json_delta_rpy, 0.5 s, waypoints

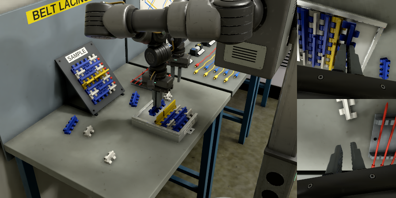R 419 -146 67, 0 0 -100, 97 22 0, 18. L 363 118 99, 0 0 -100, 100 1 0, 5. Base. Camera -181 1057 815, 44 -71 -54, -85 -53 0

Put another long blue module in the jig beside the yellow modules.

{"right": {"position": {"x": 0.0, "y": 0.6, "z": 0.2}}, "left": {"position": {"x": 1.1, "y": -2.7, "z": -26.3}, "rotation": {"roll": -0.3, "pitch": -0.2, "yaw": -0.4}, "grip": 0.00}}
